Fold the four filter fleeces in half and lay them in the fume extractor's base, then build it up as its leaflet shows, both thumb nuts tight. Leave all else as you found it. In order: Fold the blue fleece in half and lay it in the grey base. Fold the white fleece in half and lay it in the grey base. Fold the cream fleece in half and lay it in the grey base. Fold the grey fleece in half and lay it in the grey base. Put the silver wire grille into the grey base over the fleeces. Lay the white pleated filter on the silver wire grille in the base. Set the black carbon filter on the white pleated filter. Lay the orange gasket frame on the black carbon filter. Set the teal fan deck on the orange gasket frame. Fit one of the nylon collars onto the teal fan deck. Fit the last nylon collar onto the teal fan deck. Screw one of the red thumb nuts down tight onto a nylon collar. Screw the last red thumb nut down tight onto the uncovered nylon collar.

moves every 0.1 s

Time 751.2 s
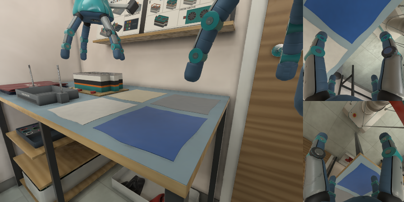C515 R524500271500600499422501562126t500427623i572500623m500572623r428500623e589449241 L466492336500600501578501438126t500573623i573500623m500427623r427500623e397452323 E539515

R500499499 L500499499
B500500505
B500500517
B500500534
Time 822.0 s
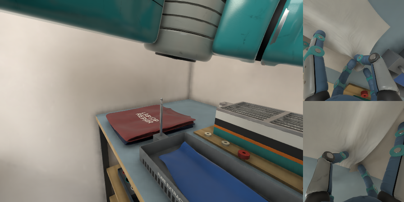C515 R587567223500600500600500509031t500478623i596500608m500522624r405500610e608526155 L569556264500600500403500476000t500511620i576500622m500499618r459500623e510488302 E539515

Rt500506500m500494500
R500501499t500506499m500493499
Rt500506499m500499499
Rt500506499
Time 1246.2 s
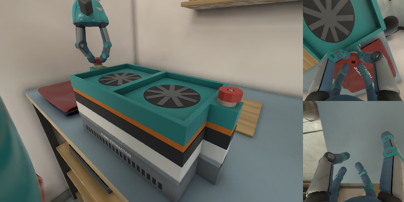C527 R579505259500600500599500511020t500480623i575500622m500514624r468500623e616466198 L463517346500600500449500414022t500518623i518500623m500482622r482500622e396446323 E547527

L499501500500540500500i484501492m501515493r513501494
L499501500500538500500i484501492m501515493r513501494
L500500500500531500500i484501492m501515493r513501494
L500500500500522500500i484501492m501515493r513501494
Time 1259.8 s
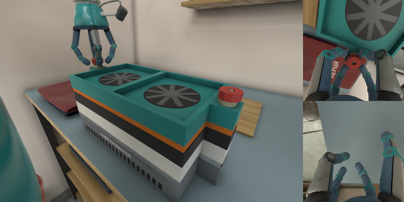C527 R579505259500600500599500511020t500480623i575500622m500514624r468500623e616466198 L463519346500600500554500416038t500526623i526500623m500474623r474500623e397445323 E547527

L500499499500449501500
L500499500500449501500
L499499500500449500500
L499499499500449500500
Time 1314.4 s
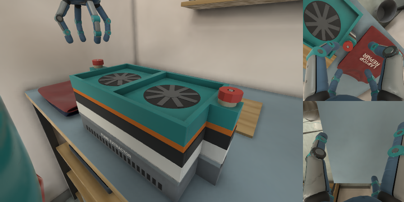C527 R579505259500600500599500511126t500427623i596500609m500573623r405500610e616466198 L459505348500600500428500431079t500547623i546500623m500455623r454500623e397434314 E547527

L484479509500483500500t500520501i521500500m500480501
L482482509500483500500i514500499m500486499r486500499
L480484509500483500500t500506499
L480485510500484500500t500504499r497500500e497494489
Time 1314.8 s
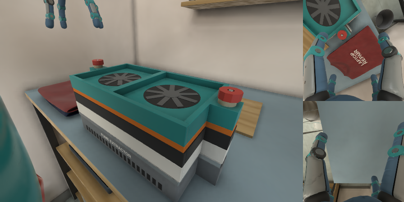C527 R579505259500600500599500511126t500427623i596500609m500573623r405500610e616466198 L451496352500600500450500413126t500571624i572500623m500429623r428500623e396428307 E547527

L480485511500484500500t500502499e495499493
L481486510500484501500m500499500e496499493
L484488508500486501500e497499495
L488490505500490500500e497501497
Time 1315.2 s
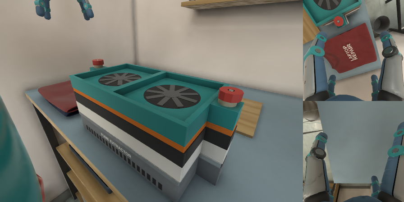C527 R579505259500600500599500511126t500427623i596500609m500573623r405500610e616466198 L443491357500600500472500404126t500573623i572500623m500427623r427500623e395428304 E547527

L493494503500495500500
Rr498500498
hold
hold
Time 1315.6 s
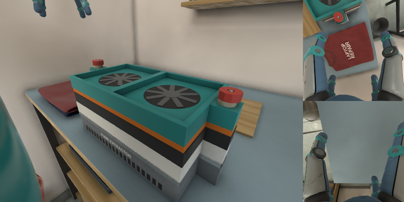C527 R579506259500600500599500511126t500427623i596500609m500573623r405500610e616466198 L442489358500600500476500403126t500573623i572500623m500427623r427500623e394428304 E547527

hold
hold
hold
hold
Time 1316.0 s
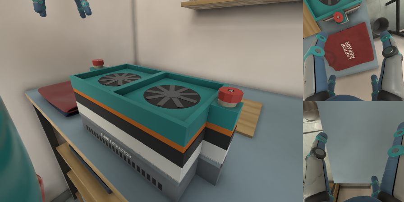C527 R579506259500600500599500511126t500427623i596500609m500573623r405500610e616466198 L442489357500600500476500403126t500573623i572500623m500427623r427500623e394428304 E547527

hold
hold
hold
hold
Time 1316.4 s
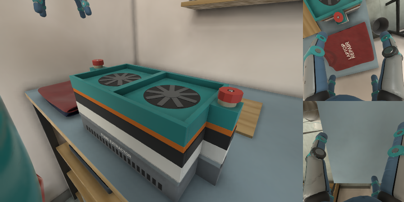C527 R579506259500600500599500511126t500427623i596500609m500573623r405500610e616466198 L442489357500600500476500403126t500573623i572500623m500427623r427500623e394428304 E547527

done
